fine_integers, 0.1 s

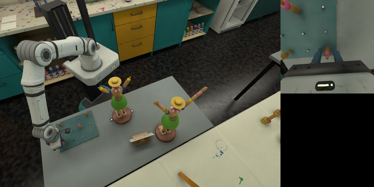R 315 -507 752, 1 0 -100, 90 -44 1, 37. Base. Camera 843 -414 1662, -35 46 -82, 79 61 1
31533,-50689,75228,26656,16547,69,3689,0,0,0

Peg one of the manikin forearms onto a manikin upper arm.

31536,-50676,75221,26652,16549,67,0,-17,0,-2
